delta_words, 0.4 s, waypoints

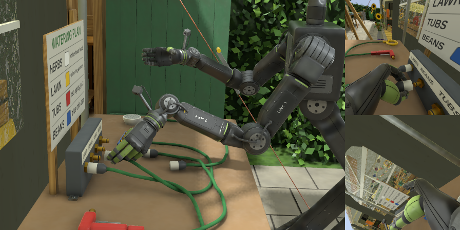R -41 290 1824, -14 -16 -98, -99 3 14, 96, tips 15 -12 123, 21 106 124, 4 106 125, -13 107 122, -28 104 102. L -156 520 1312, -69 72 4, 7 1 100, 22, tips 14 -30 124, 24 -67 125, 6 -67 126, -10 -43 56, -22 -42 51. Camera 600, 1 28 96, 100 -3 0

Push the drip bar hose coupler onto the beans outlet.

R right 0 tipaway 0 L left 3 down 7 away 1 tipaway 0 close 15t503479493i498511497m500511496r500500500l500500500
